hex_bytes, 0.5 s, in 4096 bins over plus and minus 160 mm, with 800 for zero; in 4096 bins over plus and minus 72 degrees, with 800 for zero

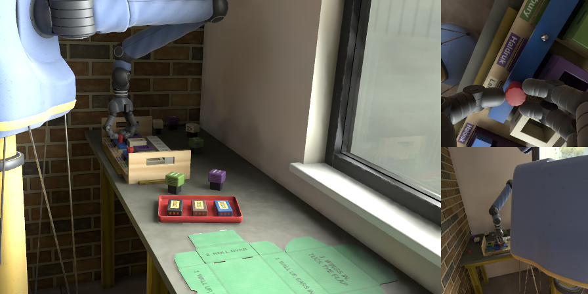R -394 587 2051, -1 100 0, 68 0 74, 19, tips 0 -23 159, 15 19 160, -15 17 160. Base. Camera 1518, 2 28 96, 100 -6 0

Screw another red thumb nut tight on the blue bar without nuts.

80D7FE8037FE7FEDBAFF08008DC7878007427A38007687A9800800800
